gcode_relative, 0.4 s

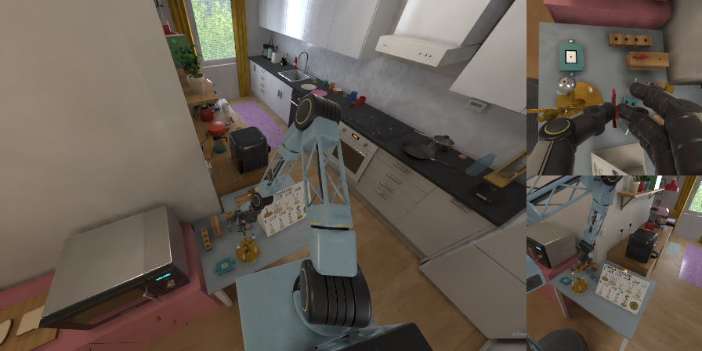R 543 182 274, 11 44 -89, 98 8 16, 0, tips 0 -10 175, 30 29 184, 0 12 179, -30 33 183. Base. Camera 17 185 1237, 66 -17 -73, -25 -97 0

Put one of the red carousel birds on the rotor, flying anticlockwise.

G91 G1 X0.0 Y-0.4 Z-8.0 A-0.2 B0.0 C0.0 S0.0
